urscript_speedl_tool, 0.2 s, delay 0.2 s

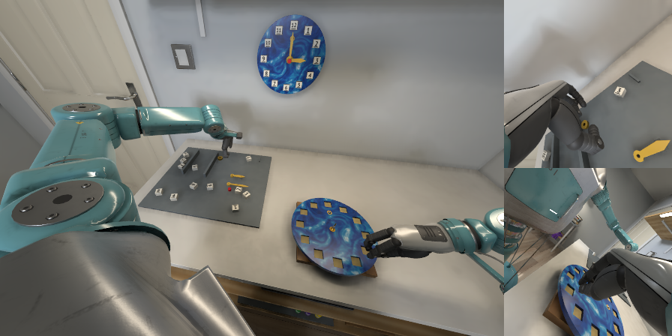R 294 421 172, -40 91 8, -90 -41 18, 0, tips 15 41 124, 22 51 126, 4 50 125. L -98 422 590, 0 100 -1, -10 0 -100, 26, tips 16 -18 107, 17 -76 107, 6 -43 74. Base. Head 47 41. Camera 502, 0 66 76, 100 0 0

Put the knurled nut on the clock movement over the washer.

speedl(in_tool([0.000, 0.000, 0.000, 0.00, 0.00, 0.00]), a=5) # right
rq_move(255) # right
set_thumb([0.000, 0.000, 0.000]) # right
set_index([0.000, 0.000, 0.000]) # right
set_middle([0.000, 0.000, 0.000]) # right
speedl(in_tool([-0.084, -0.065, 0.090, -0.03, 0.01, -0.06]), a=5) # left
rq_move(185) # left
set_thumb([0.000, 0.000, 0.000]) # left
set_index([0.000, 0.000, 0.000]) # left
set_middle([0.000, 0.000, 0.000]) # left
set_base([0.000, 0.000, 0.00])
set_head([0.00, 0.00])
